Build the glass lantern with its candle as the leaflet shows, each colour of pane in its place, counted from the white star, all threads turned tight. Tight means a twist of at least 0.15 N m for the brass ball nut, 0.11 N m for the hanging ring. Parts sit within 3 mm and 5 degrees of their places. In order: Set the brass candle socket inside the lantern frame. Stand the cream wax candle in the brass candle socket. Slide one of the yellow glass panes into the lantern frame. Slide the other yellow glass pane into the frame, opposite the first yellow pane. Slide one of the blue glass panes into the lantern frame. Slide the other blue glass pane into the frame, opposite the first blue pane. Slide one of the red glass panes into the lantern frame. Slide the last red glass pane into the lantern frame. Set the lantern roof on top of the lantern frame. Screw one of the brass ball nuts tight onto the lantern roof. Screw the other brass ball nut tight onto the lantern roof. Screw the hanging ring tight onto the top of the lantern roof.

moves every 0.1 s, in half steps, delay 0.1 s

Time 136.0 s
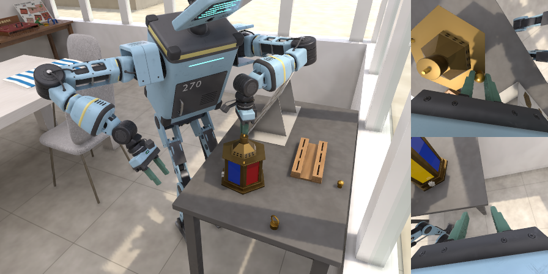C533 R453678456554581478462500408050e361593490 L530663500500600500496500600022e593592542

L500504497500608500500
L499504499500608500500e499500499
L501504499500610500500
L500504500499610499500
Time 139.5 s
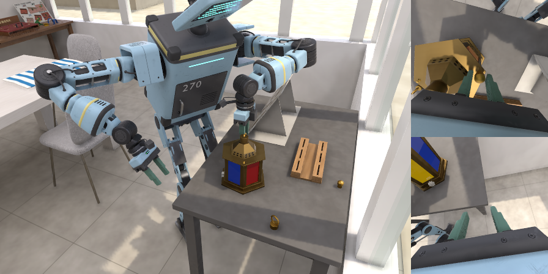C533 R453678456554581478462500408050e361593490 L530663500500600501537499593029e593594542

L500500500500386500500
L500500500500388500500
L500500500499388501500e497490500
L500500500499386501500
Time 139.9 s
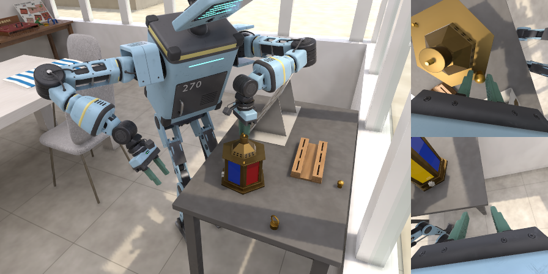C533 R453678456554581478462500408050e361593490 L530663500500600500447500585029e593593542

L500498500499386501500
L500500500501386501500
L500498500500386500500
L500500500500388500500e496488498
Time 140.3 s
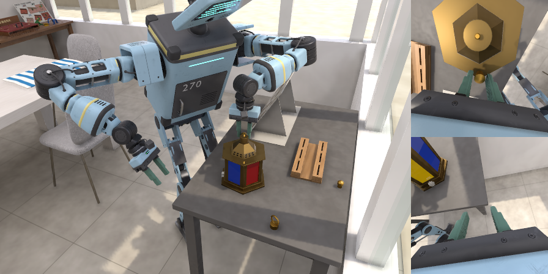C533 R453678456554581478462500408050e361593490 L530663500500600501401500517029e593592542

L500500500499388501500
L500500500499386501500
L500502500500386500500
L500500500500388500500
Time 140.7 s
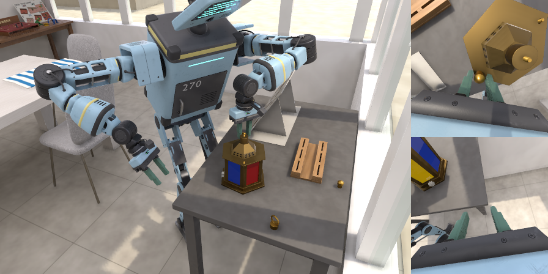C533 R453678456554581478462500408050e361593490 L530663500500600500415500447029e592591542

L500498500499388501500e496490498
L500498500499386501500
L500500500500386503500
L500500500501404501500
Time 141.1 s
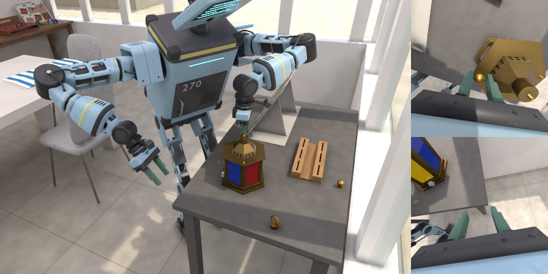C533 R453678456554581478462500408050e361593490 L530663500500600500493500400029e592589542

L500500500500448500500
L500500500500484500500
hold
L500500500500500500482
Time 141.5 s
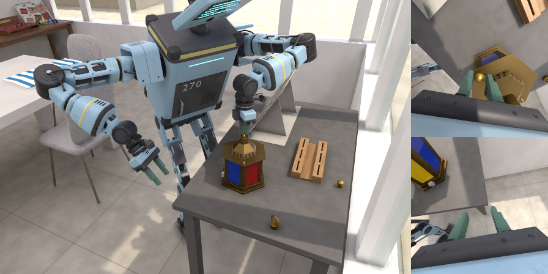C533 R453678456554581478462500408050e361593490 L530663500500600500527500404029e592589542

hold
L500500500
hold
L501500499500518500500
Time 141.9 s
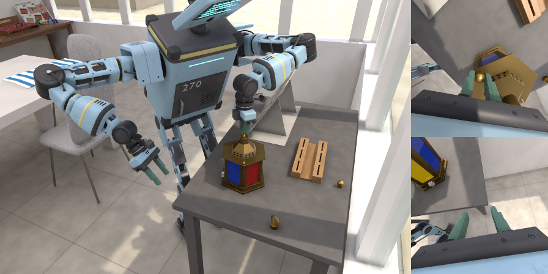C533 R453678456554581478462500408050e361593490 L530663500500600500527500404022e592589542

L501500499500560500500e500500500
L501500499500598500500
L501500499500612497500
L501500499500614497500
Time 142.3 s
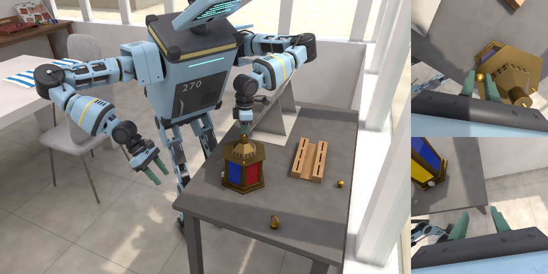C533 R453678456554581478462500408050e361593490 L530663500499600500488500401022e592590542

L501500499501612499500e499502499
L501500499500612500500
L501500499500614500500
L501500499499614499500
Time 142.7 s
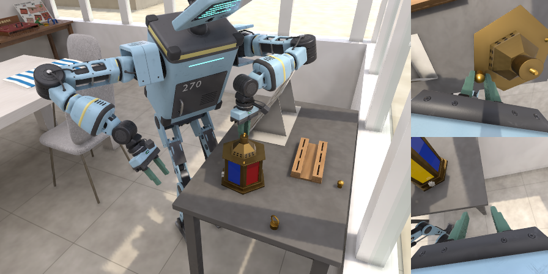C533 R453678456554581478462500408050e361593490 L530663500500600501418500442022e592591542

L500500497499612499500e499500499
L500502497500612497500
L500502497500614497500
L501502499500614500500
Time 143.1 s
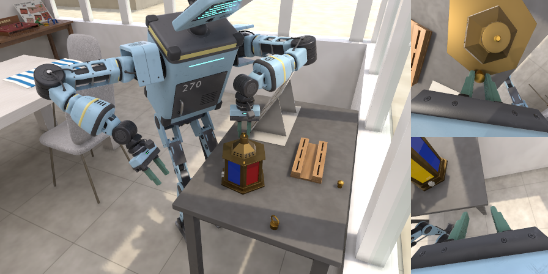C533 R453678456554581478462500408050e361593490 L530663500500600501405500532022e593592542

L501502499500614500500e501502501
L501502499499614499500
L500502497499612499500
L500502497499612499500
